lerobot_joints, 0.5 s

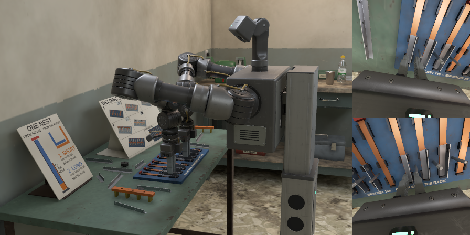R joints 102 2 -107 121 -70 2 24, 378 -34 41, 0 0 -100, 6 -100 0, 16. L joints 105 21 -114 137 -67 -3 25, 365 163 41, 0 0 -100, 5 -100 0, 16. Torso joints 702. Base. Camera -287 1607 655, 38 -89 -24, -92 -39 -3
{"right_j1.pos": 101.9, "right_j2.pos": 2.4, "right_j3.pos": -107.0, "right_j4.pos": 120.7, "right_j5.pos": -69.7, "right_j6.pos": 1.9, "right_j7.pos": 23.5, "right_grip.pos": 15, "left_j1.pos": 105.3, "left_j2.pos": 21.0, "left_j3.pos": -114.5, "left_j4.pos": 136.6, "left_j5.pos": -66.6, "left_j6.pos": -3.5, "left_j7.pos": 24.9, "left_grip.pos": 15, "t1.pos": 701.6, "forward.pos": 0.0, "left.pos": 0.0, "turn_left.pos": 0.0}

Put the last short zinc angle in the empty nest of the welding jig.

{"right_j1.pos": 109.3, "right_j2.pos": 2.6, "right_j3.pos": -106.8, "right_j4.pos": 120.8, "right_j5.pos": -66.5, "right_j6.pos": 8.5, "right_j7.pos": 20.8, "right_grip.pos": 15, "left_j1.pos": 111.0, "left_j2.pos": 24.1, "left_j3.pos": -111.8, "left_j4.pos": 136.7, "left_j5.pos": -67.5, "left_j6.pos": 4.3, "left_j7.pos": 21.4, "left_grip.pos": 15, "t1.pos": 701.9, "forward.pos": 0.0, "left.pos": 0.0, "turn_left.pos": 0.0}
